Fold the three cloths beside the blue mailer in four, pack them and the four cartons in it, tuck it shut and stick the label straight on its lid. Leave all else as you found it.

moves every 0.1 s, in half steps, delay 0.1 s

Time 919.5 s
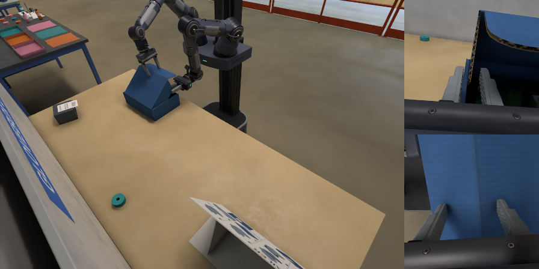C545 R418668557522597493432510427070e439581626 L441686530435502424424497565023e476608562

L526498523
L534494520502500499503
R501500502 L550488505506498494500
L561482488511494488507
L556474478510494486500
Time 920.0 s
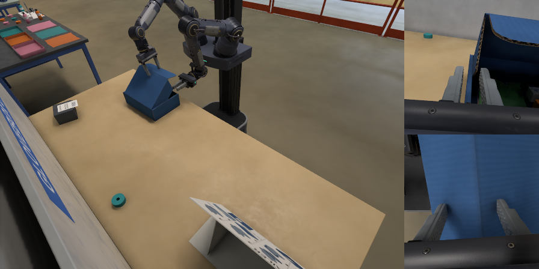C545 R418668557522597493432510427070e439581626 L452684534436507424424497564030e480604561

L545460471510494486503
L519444460505494484500
L496430455499496484504
L487424454496498482500
L489430459501498483508
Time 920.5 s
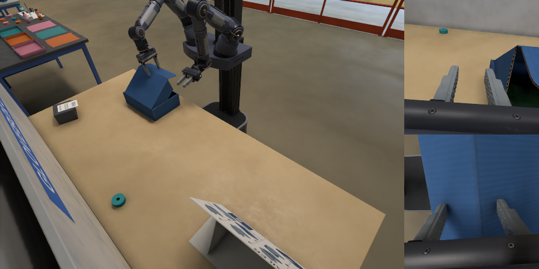C545 R418669557522597493432510427070e439581626 L458671524441519422421506561037e495579566

L500440466511498482500
L511454475522496482507
L515472487526496483500
R503500503498500501500 L512488498530498484506
R503504503497500503500 L512506511531500486500
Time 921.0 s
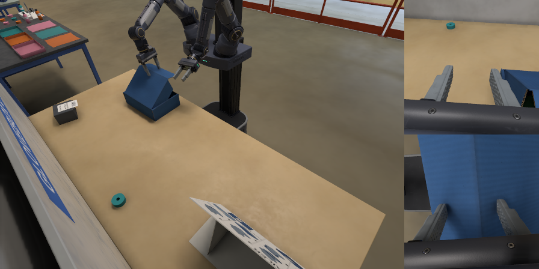C545 R418669557522597493432510427070e439581626 L459659516447537424421510560052e513563574

R504506505495500504500 L513516519531502486505
R504506505495500504500 L514522525531502486500
R504506505495500504500 L516522529530502484505
R504506507496500506500 L512524532529504484500
R504506507496500506500 L511528534529506484505
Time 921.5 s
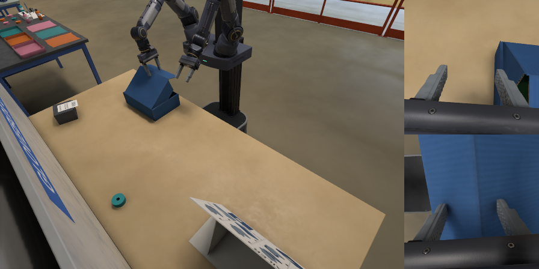C545 R418670558519598489432505427070e440579628 L462663521454565440422503563068e522557580

R504508505495500504500 L511530539530506482500
R504508505495500504500 L508528537528506482505
R504508505495500504500 L506524532528506482500
R504506505495500504500 L505516522528506482507
R504506505495500504500 L496504508527506481500
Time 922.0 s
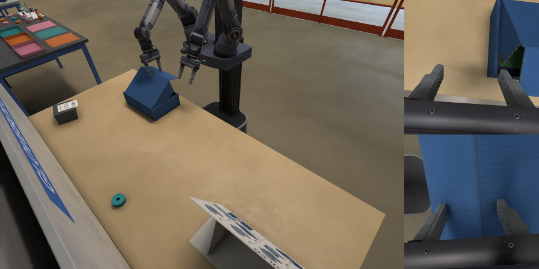C545 R419673559514598484432498427070e441576630 L465671530464586465427497568084e514557587

R504508505496498506500 L490494495525506479506
R503508503496500506500 L486490488524506477500
R501506504495500504500 L486488482524506477505
R504508505495500504500 L489490474520502479500e443536487
R504508505495500504500 L496492470517498480500
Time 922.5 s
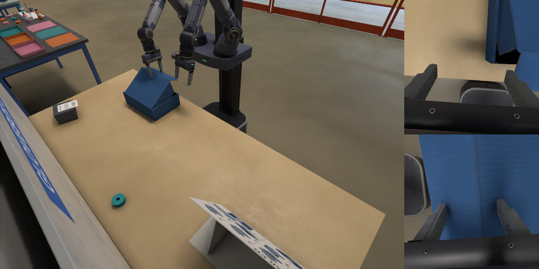C545 R420674559510597480433492427070e442574631 L462670528480597486430496571096e503561588

R504508505495500504500 L501492470513496481500
R503508503496500506500 L507492468511496484504
R504508505496500506500 L506496473509498489500
R501506504495500504500e508496499 L503496478508498491500
R501502504 L501496485504498492500
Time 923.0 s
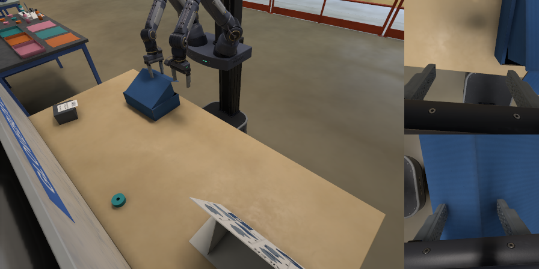C545 R420677560505597476433485427070e444573632 L462668519496600498427499569100e493570582

L501498491503500495500
hold
L503498501
hold
hold
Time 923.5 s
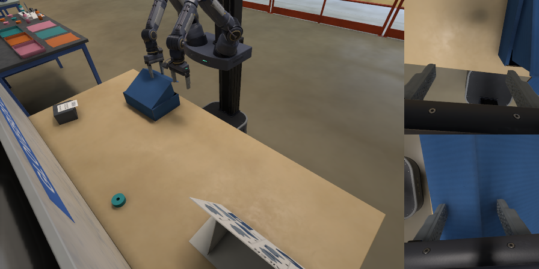C545 R420677560505596474433484427070e445573632 L462668517500600501427500568100e491573580

hold
R503500503 B501500500
R506500506 B503500500
R508500510 B505500500
R510500511 B507500500
R513500515 B508500500
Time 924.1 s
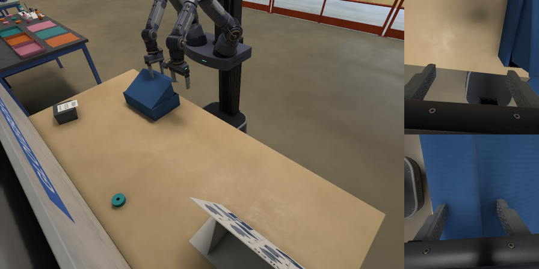C545 R421677560505597474433484427070e444572631 L461668515500600500427500568100e489572578

R516500516 B510500500
R519500519 B512500500
R519500519 B513500500
R519500521 B514500500
R522498522 B515500500
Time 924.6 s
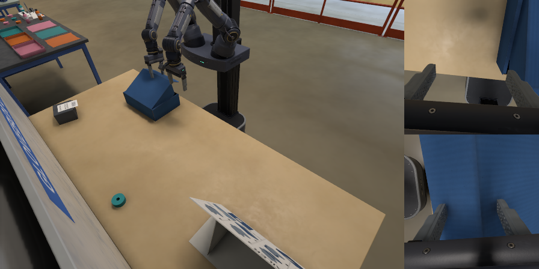C545 R421677560505597474433484427070e442569630 L457668512500600500427500568100e486572575

R522498522 B515500500
R523500524 B516500500
R525500525 B516500500
R522500522 B515500500
R523498524 B516500500
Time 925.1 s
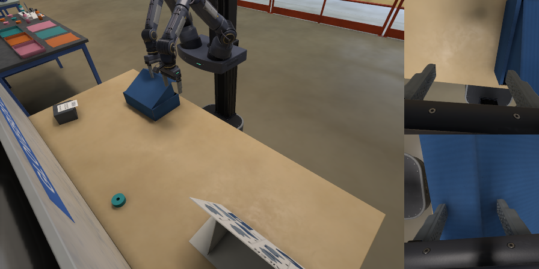C545 R421677560505597474433484427070e438565627 L450668505500600500427500568100e479572568

R522498522 L501498502 B515500500
R519500521 B514500500
R519500519 B512500500
R516498518 B511500500
R516498516 B510500500
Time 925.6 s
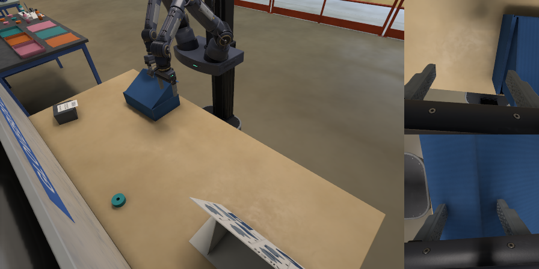C545 R421677560505596474433484427070e435563626 L445668500500600500427500568100e474572564

R513500513 B509500500
R508500510 B506500500
R507498508 B504500500
B503500500
hold
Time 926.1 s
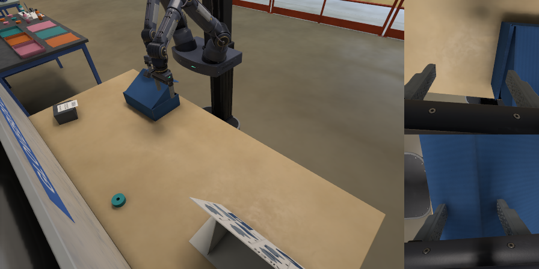C545 R420677560505597474433484427070e433561625 L442668498500600500427500568100e471572561

hold
hold
L494498500
L482498497501500502500
L468500493504500505500
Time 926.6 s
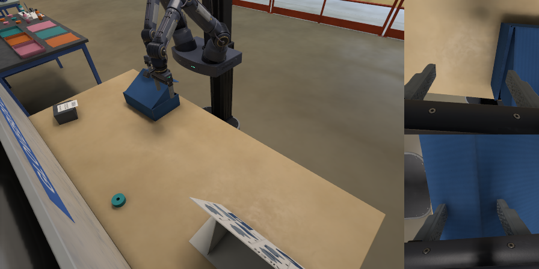C545 R420677560505597474433484427070e433561625 L442668497500600500427500568100e471573560

L453504490506500504500
L436508490506500506500
L428510492508500510500
L430512500508498510500
L434514509508498510500
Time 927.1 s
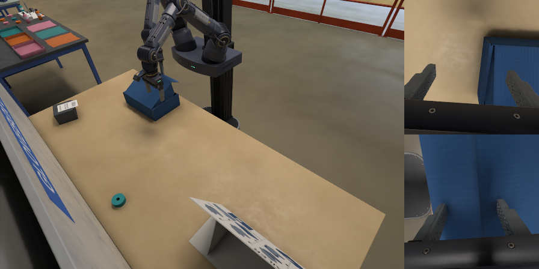C545 R420677560505597474433484427070e433561625 L427669494494600506427492568100e466581554

L436518523508500510500
L438524531508500510500
L437532538507500508500
L437538539507500508500e470538504
L440544541508500510500
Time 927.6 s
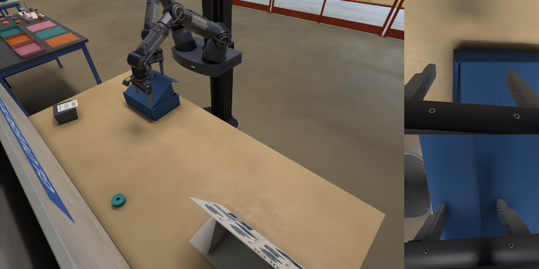C545 R420677560505597474433484427070e433561625 L409676500486598513428481566100e461589552

L445548539508500510500
L459550530505500509500
L471558526504500507500
L484564522
L495566518
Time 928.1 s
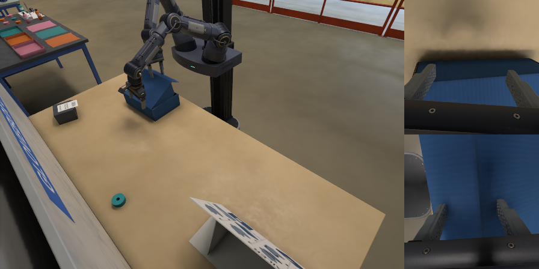C545 R420677560505597474433484427070e433561625 L395692510479596520430471565100e454601551

L504560518
L509548514
L508528510
L507516508
L504506505
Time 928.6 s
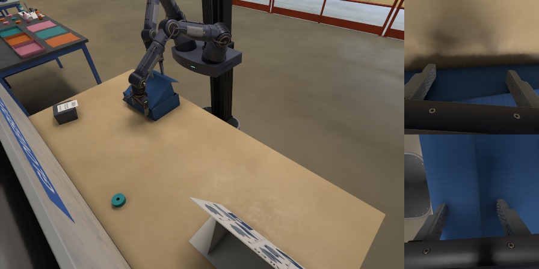C545 R420677560505597474433484427070e433561625 L396705513479596520430471565100e452605551

hold
hold
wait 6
L503498503
L506498504
L504498505
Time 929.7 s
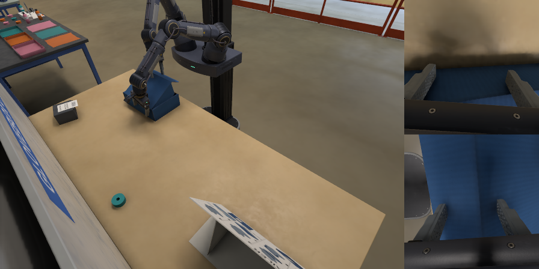C545 R420677560505597474433484427070e433561625 L397706514478596520430471565100e452605551

R501500502499500503500 L503498503
R501500502497500503500
R501502502494500506500
R498504501490500509500
R498506501489500510500
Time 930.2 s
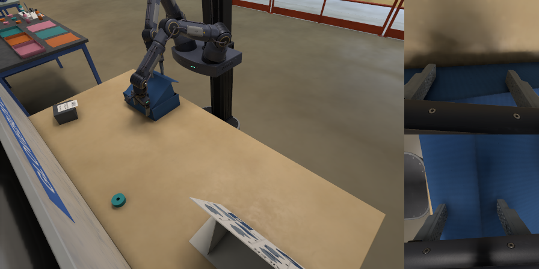C545 R420678560502596471434480428070e435561625 L397706514478596520430471565100e453604551

R498506501485500513497
R500506500483500514500
R500506500483500514500
R497506499484500516500
R497506499484500516495
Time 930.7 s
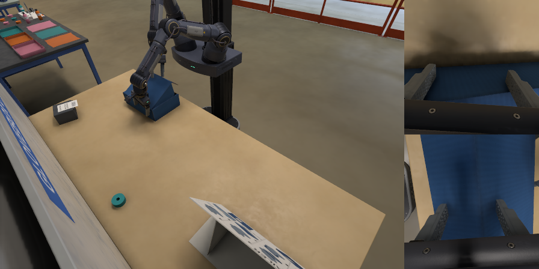C545 R420679560491590458437462432067e438560625 L397706514478596520430471565100e453604551

R497506499484500516500
R497506497484500516500
R497506497484500516500 L501498504
R497506497482500516496
R497504497482502516500
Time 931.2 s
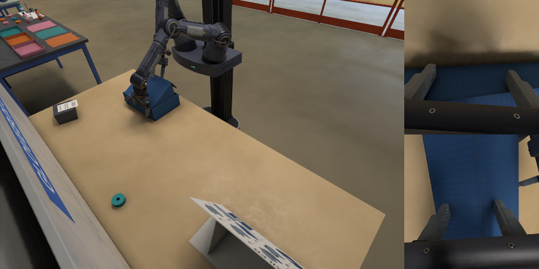C545 R419681559478581446444444439059e444562621 L397706514478596519430471565099e453604551

R497504497482500516497
R497504497482500516500
R497504497483500514500
R496504495485500513500
R496502495487500513497
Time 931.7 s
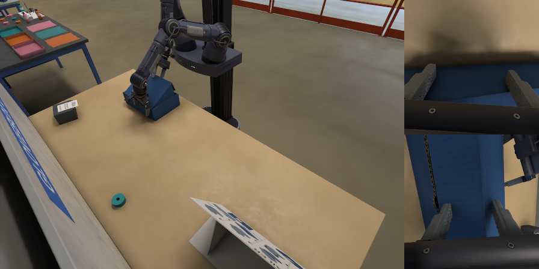C545 R418682558468568434453429449056e450567614 L397705514478596519429471565099e453604551

R497500497490500509500
R497500499493500504500
hold
hold
hold
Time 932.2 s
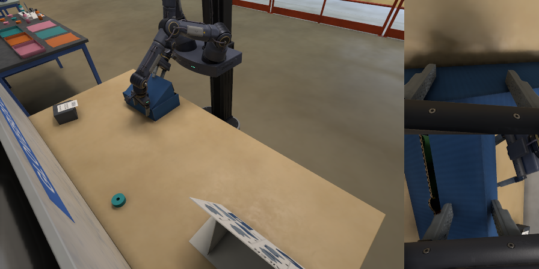C545 R418682558465563431457423453054e452569611 L397705514478596519429471565099e453604551

R499502498499502503500
R499504496497502503500
R499508496495500504500
R499510498495500504500
R500512500495500504500e498518480
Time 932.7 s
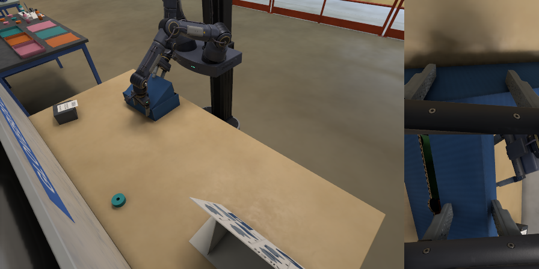C545 R418683557463560429458421455054e454572608 L397705514478596519429471565099e453604551

R501510502495500504500e498518482
R501510502495500504500e504520480
R501510502497500503500e506520481
R501512502497500503500e506522481
R501512502495502504500e505522482
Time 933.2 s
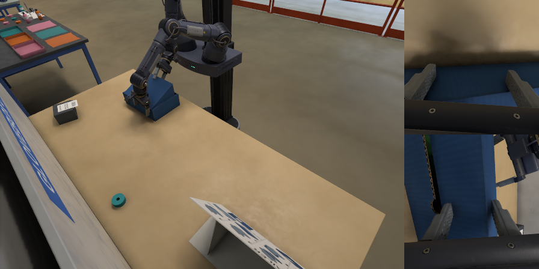C545 R418686558461557427461418458054e455575605 L397705514478596519429471565100e453604551

R501512502496502506500e504524480
R501510502496500506500e506522481
R500510500e505518484
R500508500498500501500
hold
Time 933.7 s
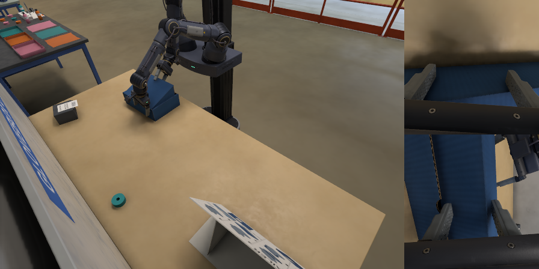C545 R419688558459552425464415461054e457581600 L397705514478596519429471565100e453604551

R500502500498500501500
hold
hold
R500500500501500497500
R501498502504500494500
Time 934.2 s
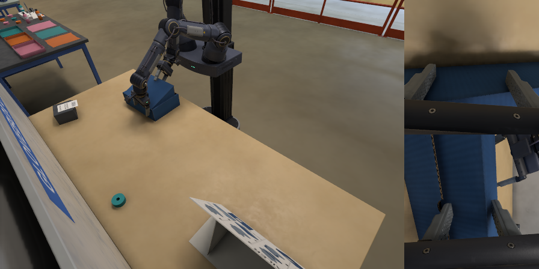C545 R419689558459552425464415461054e457582600 L397705514478596519429471565099e453604551

R501498504510502491500
R503498503513502487500
R503498503516500484500
R503498503519500481500
R504498505523500480500
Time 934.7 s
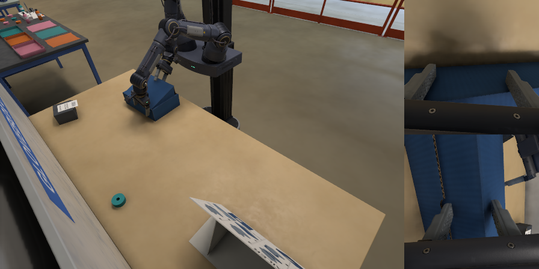C545 R419688559464562431456423454054e452575605 L397705514478596519429471565100e453604551

R504498507523500480500
R506502506523500480500
R507506508521500481500
R507510508519498481500
R504512507518500484500 L501498502500502500500
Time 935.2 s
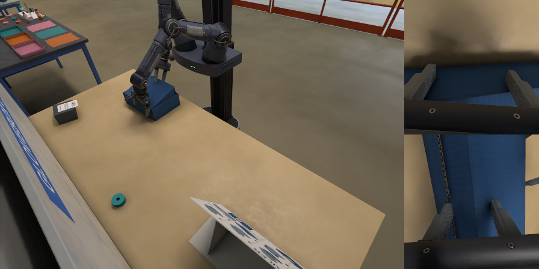C545 R420689560477581445444443440054e443567614 L397705514478596520430471565100e453604551

R504512505518500484500
R504512505516500484500
R504512505516500484500
R504512505516500484500
R504510505515500487500
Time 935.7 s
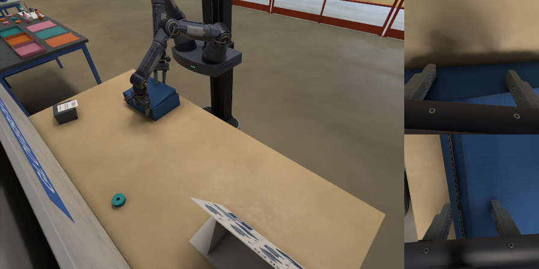C545 R421692561490591459437463432054e434567616 L397705514478596520430471565100e453604551

R503508503511500490500
R503506501508500493500 L503498501
R503504501504500494500
hold
hold
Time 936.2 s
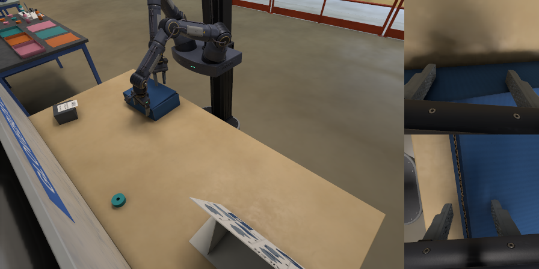C545 R422694562499595468434475429054e429569615 L397705514478596520430471565100e453604551

hold
R503504503500498500500
R503506503
R503508503
R503508503
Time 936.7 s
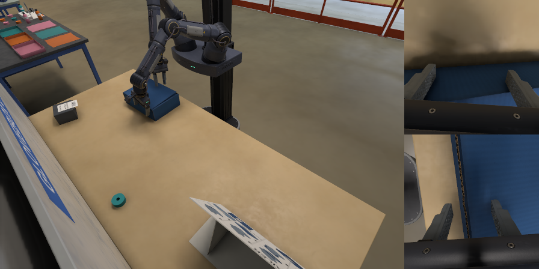C545 R422695562499595468434475429054e428569615 L397705514478596520430471565100e453604551

R503508503
R503508503
R503506501
R501506502
R501506502
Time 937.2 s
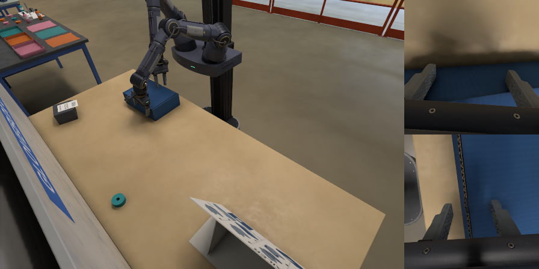C545 R422697562499595468434476429054e428570614 L397705514478596520430471565100e453604551

R501508502
R501508502
R501506502
R501498502
hold
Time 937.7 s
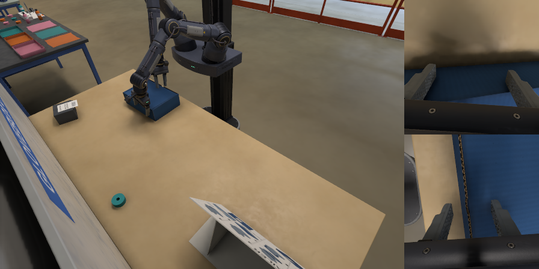C545 R422698562499595468434475429054e427571613 L397705514478596520430471565100e453604551

hold
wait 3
R501494502 L500496500
R501490502 L497492499
R503480501 L494488496
R503470501 L493484492
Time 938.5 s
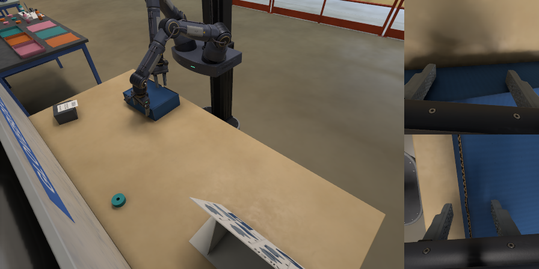C545 R422697562499595468434476429053e427570614 L397705514479596520430471565100e453604551

R500462500501500502500 L496478493
R498458501499500504500 L498470494500500500496
R490454501497504509500 L503460495
R479450501493508517497 L506452492500500500493
R460446499490510522500 L510446491
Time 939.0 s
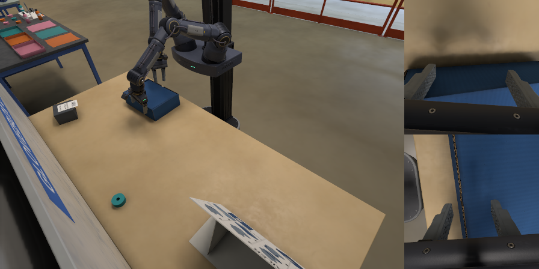C545 R421687562496594468434473430053e433564620 L396698512479596520430471565096e454602551

R441446500489510525500 L511444488500500500496
R427448501490510527500 L513444487
R415450498490512527496 L517446488498500501494
R411454498490512527500 L518450490499500503500
R409458498490510527500 L520452489501500502493
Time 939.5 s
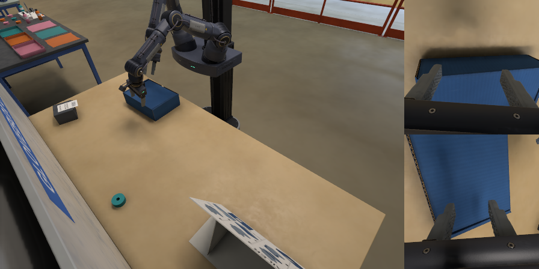C545 R402672561469586460437450441046e448559625 L399682508478596519430471565083e459592551

R413464497490510527500 L522452489
R418470495489510525500 L523454488499500503494e515476506
R422470492487508523500 L526452489
R425474491487504519497 L527454493501500502494
R427476490487502517500 L529454493
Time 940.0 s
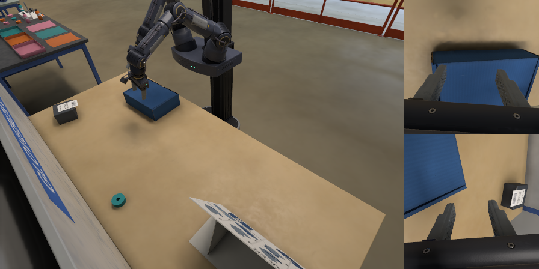C545 R378663560448573455446431452046e449563620 L405669504476595519431469565064e465584552

R427476488487504517500 L531456492498498501494
R427476488485504518500 L535456493
R426476486485502518500 L537454492499500503493
R426478486487502517500e461520477 L539458491
R425478483487504517500e460524475 L541458491501500502494
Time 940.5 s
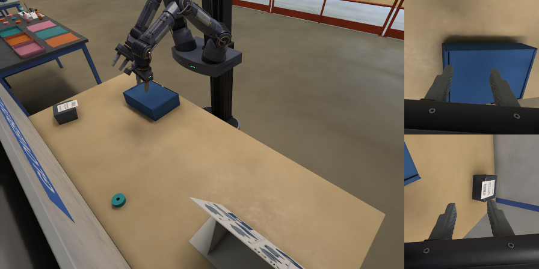C545 R358657556436557448457418463043e441567614 L414657501474595518431469565051e473576553

R422478481485504518500e462530473 L544458492
R424478481485502518500 L546460493501500502494
R422480481485502518500 L549460495
R424482481487502517497 L549462495498500501494
R422484479487504517500 L551464494498500501500
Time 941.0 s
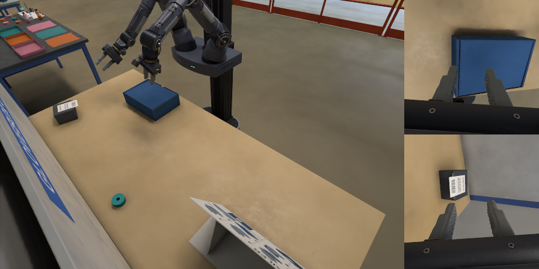C545 R338652551428541444469409474043e432574608 L425648499473594519431467565039e480570553

R423484477487504517500 L553464493499500503494
R427486477487502517500 L553468493
R432488480488502514500 L549470496500500500497
R442492483489502512500 L544476498500500500500
R451492485491502511500 L539480498501500502497
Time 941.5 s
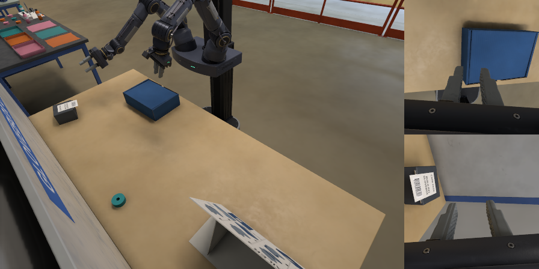C545 R318649544422523442482403486040e421587601 L439639497471594518431467565024e490564555

R462494487492502509500 L531484498
R469494489494502508500 L527486498
R479496494496500506500 L519490500
R487498500 L511494501
R494498502
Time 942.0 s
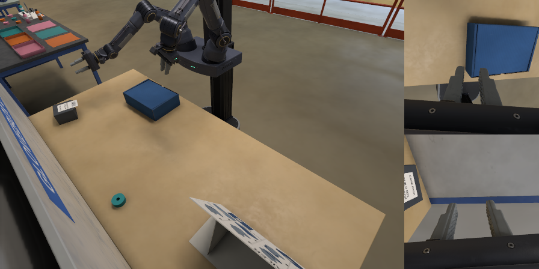C545 R307648540419513442490401492040e415596598 L447635496470594518432466565021e496562555

hold
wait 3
L501498504
L502500506
hold
hold
